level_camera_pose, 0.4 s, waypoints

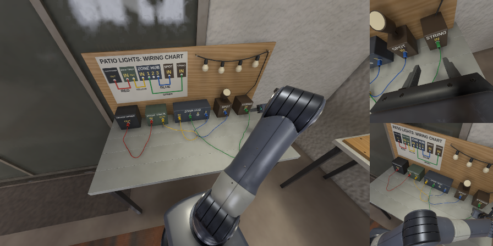R 451 490 617, -11 70 71, 99 0 16, 60. Camera 661, -1 70 72, 100 1 0
R613623404489570571599500516060

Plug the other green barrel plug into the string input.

R612621401488570570599500517060
